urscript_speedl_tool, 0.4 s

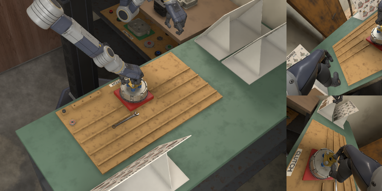R -9 1186 1076, 3 100 0, 95 -3 30, 8, tips 17 30 106, 18 64 108, 6 43 74, -10 40 66, -22 39 60. L 179 1101 1333, 0 100 0, -62 0 79, 24, tips 16 -20 106, 16 -74 108, 6 -44 74, -10 -40 66, -22 -39 59. Base. Camera 1303, 3 76 65, 100 -3 0

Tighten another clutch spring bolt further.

speedl(in_tool([-0.008, 0.008, -0.002, -0.01, 0.07, -1.96]), a=5) # right
rq_move(232) # right
set_thumb([0.000, 0.000, 0.000]) # right
set_index([0.000, 0.000, 0.000]) # right
set_middle([0.000, 0.000, 0.000]) # right
set_ring([0.000, 0.000, 0.000]) # right
set_little([0.000, 0.000, 0.000]) # right
speedl(in_tool([0.000, 0.000, 0.000, 0.00, 0.00, 0.00]), a=5) # left
rq_move(190) # left
set_thumb([0.000, 0.000, 0.000]) # left
set_index([0.000, 0.000, 0.000]) # left
set_middle([0.000, 0.000, 0.000]) # left
set_ring([0.000, 0.000, 0.000]) # left
set_little([0.000, 0.000, 0.000]) # left
set_base([0.000, 0.000, 0.000])
